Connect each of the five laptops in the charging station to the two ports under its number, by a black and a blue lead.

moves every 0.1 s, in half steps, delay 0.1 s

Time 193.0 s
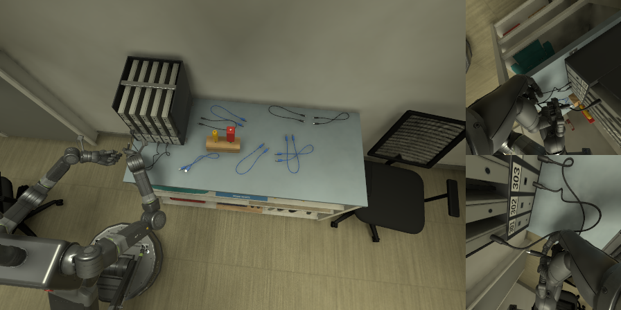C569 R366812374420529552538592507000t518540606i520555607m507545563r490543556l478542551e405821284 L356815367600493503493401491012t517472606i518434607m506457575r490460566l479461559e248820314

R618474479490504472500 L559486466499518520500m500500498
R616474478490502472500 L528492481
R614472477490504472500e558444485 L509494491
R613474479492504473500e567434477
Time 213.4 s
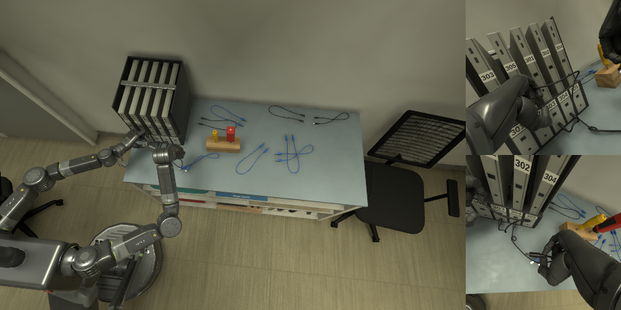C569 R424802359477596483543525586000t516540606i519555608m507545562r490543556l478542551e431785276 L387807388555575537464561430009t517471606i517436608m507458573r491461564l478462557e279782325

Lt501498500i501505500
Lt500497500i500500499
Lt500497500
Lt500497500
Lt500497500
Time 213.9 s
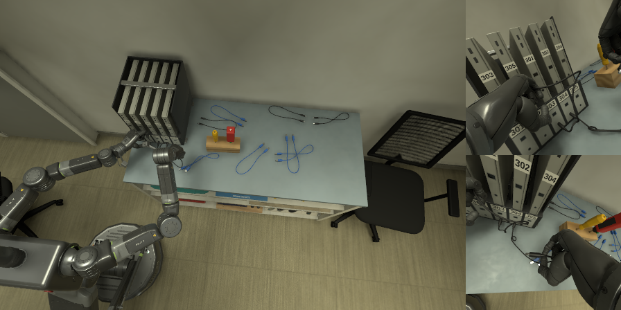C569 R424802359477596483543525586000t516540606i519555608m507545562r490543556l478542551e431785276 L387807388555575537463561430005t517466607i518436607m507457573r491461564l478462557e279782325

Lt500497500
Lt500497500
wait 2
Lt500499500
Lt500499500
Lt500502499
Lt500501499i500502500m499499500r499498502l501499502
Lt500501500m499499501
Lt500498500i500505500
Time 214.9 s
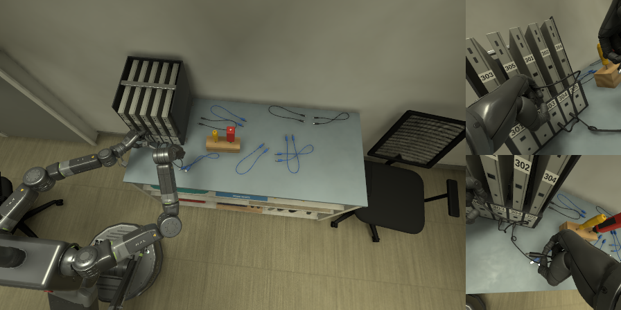C569 R424802359477596483543525586000t516540606i519555608m507545562r490543556l478542551e431785276 L387807388555575537463561430003t517465606i518437608m507457573r491461563l478462557e279782325

hold
Lt500498500i500501500
Li500499500
hold
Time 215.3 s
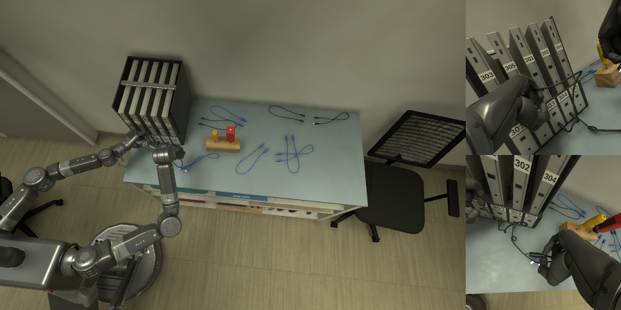C569 R424802359477596483543525586000t516540606i519555608m507545562r490543556l478542551e431785276 L387807388555575537463561430000t518463606i518438608m507457573r491461563l478462557e279782325

Lt500503500i500502500
Lt501500498i501505498m499499500r499498501l501499501
Lt500498500i501505500m499499501r499499503l501499502
Li500501500
Li499499500l501499503
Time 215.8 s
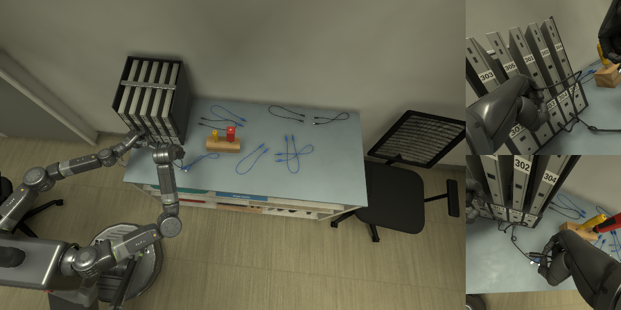C569 R424802359477596483543525586000t516540606i519555608m507545562r490543556l478542551e431785276 L387807388555575537463561430000t518462606i519440608m507458572r491462563l478462557e279782325

hold
Li500499500
Lt500498500
Lt500497500
Lt500497500
Lt500497500
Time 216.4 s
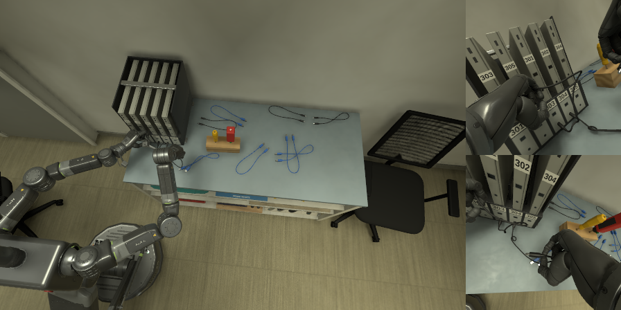C569 R424802359477596483543525586000t516540606i519555608m507545562r490543556l478542551e431785276 L387807388555575537463561430000t518457606i518439608m507457573r491462563l478462557e279782325

Lt500497500
Lt500497500
Lt500497500
Lt500497500
Lt500499499i500504499r500498502l501499502
Lt501497497i501507497m500499498r500498500l501498500
Lt501495496i501509496m500500497r500499499l501499499
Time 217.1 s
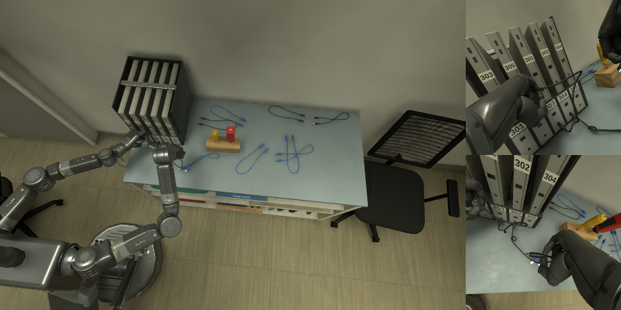C569 R424802359477596483543525586000t516540606i519555608m507545562r490543556l478542551e431785276 L387807388555575537463561430000t518454605i518441607m507458572r491462563l479462557e279782325

Lm500500497r499499498l501499498
Lm500500497r499499498l500499498
L517506493t501495497m499500497r499499499
L516512483m499500497r499498500l500499499
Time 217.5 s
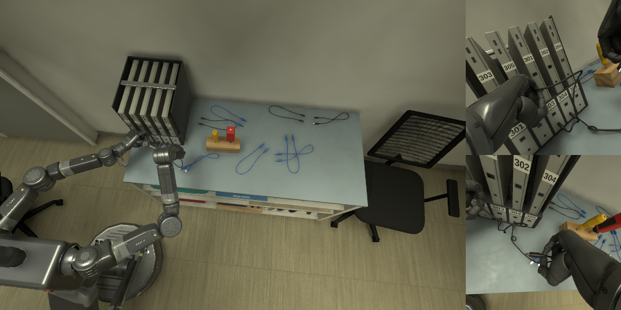C569 R424802359477596483543525586000t516540606i519555608m507545562r490543556l478542551e431785276 L388807388555575536462561430000t518453605i519443607m507458567r491462557l478461552e279781325

L512522468m499499498r499498500l500499500
L509532453l500498500
L506538442m500499499r500498500
L504542434m500499499l501499499e482528500
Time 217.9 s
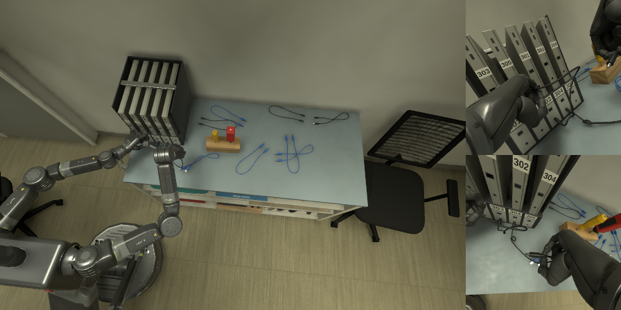C569 R424802359477596483543526586000t516540606i519555608m507545562r490543556l478542551e431785276 L386812383554576535460560431000t518453605i519443607m507457564r490460556l476459553e276785326

L503548431m500499499r500498500l502499498e483536498
L505554430m499498499r499498500l502499498
L507562431l502500498
L496550452r500498500l501500500
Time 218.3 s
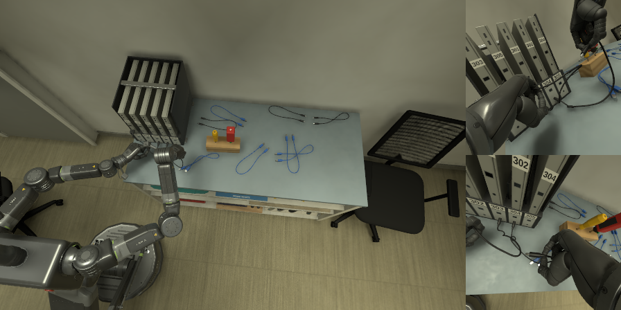C569 R425803359477596483544526586000t516540606i519555608m507545562r490543556l478542551e432786276 L387821372555577533458559431000t518453605i519442607m506455563r490458556l477458551e272792325

L489552458r500499500
L488552464e491542486
L489548469e495534488
L493536478
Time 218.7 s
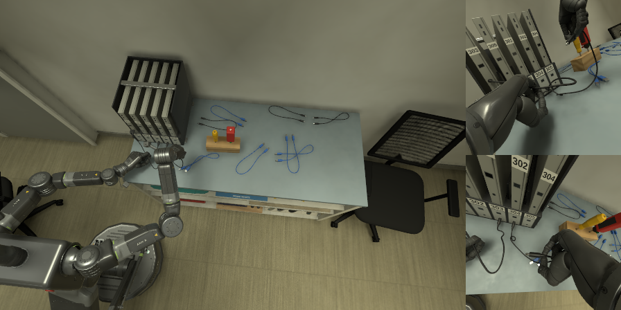C569 R424802359477596483543526586000t516540606i519555608m507545562r490543556l478542551e431786276 L385832365556577532459559431000t518453605i519442607m506455563r490457556l478458551e270800323

L496518486
hold
hold
hold
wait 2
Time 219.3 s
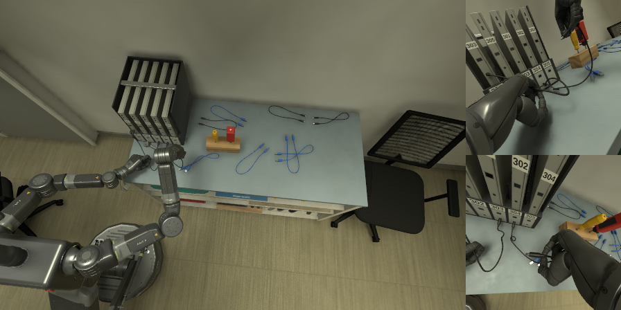C569 R424802359477596483543526586000t516540606i519555608m507545562r490543556l478542551e431786276 L385833364555577532459559431000t518453605i519443607m506455563r490457556l478458551e269802322

Lt500497498i501505498m500500501r500500501
Lt500506501i500499499m500501505r500502503l501500501
Lt499515502i499494501m500502508r500501505l501501504
Lt500518502i499492501m500501506r500502505l501502505
Li499492501m500500505r500501504
Lt500507500i499494500m500500504r500500502
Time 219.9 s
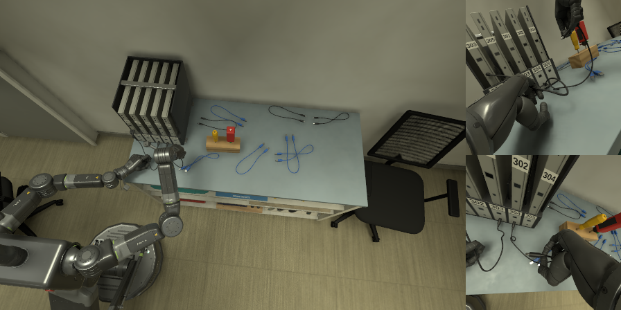C569 R424802359477596483543526586000t516540606i519555608m507545562r490543556l478542551e431786276 L385833364555577532459559431009t518470606i518435608m506457570r490459562l478460556e269802322

Li500498500m500500505r500500502l500500502
Lm500500503r500500502
Li500502500r500500502l500500502
Lr500500502
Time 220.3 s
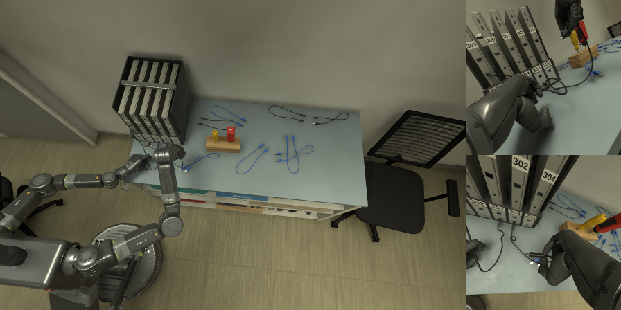C569 R424802359477596483543526586000t516540606i519555608m507545562r490543556l478542551e431786276 L385833364555577532459559431012t518472606i517434608m506457575r490459565l478460559e269802322

Li500501500
hold
L496494495m500499500l501501501
L490486493
L479472489m500499499
L463456485i500501500
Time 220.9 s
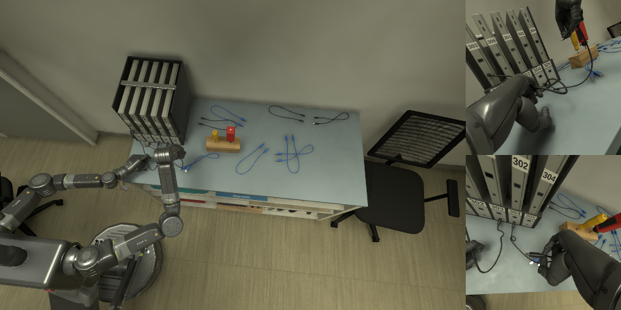C569 R425802359477596483543526586000t516540606i519555608m507545562r490543556l478542551e431786276 L384831363555577532459559431012t518472606i517434608m506456574r490459566l479461560e268801323

L447446485
L434442492e436464522
L430448499m500500501e435464520
L437458503e442468515
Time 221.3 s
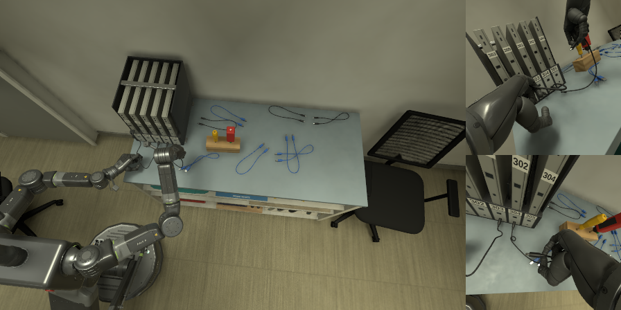C569 R424802359477596483543526586000t516540606i519555608m507545562r490543556l478542551e431785276 L372821362555576533459559431012t518472606i518434608m506456574r490459566l479461560e256796327

L456474501
L479484500
hold
hold
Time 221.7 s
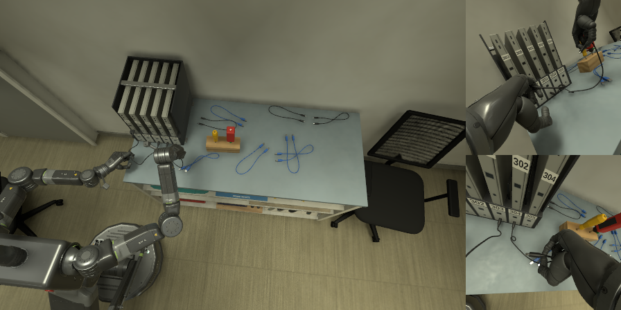C569 R424802359477596483543526586000t516540606i519555608m507545562r490543556l478542551e431785276 L367818362555577532459559431012t518472606i518434608m506456574r490459566l479461560e250793328

L498498499
Li502503501m500500501
hold
Li501502501
Li501502501
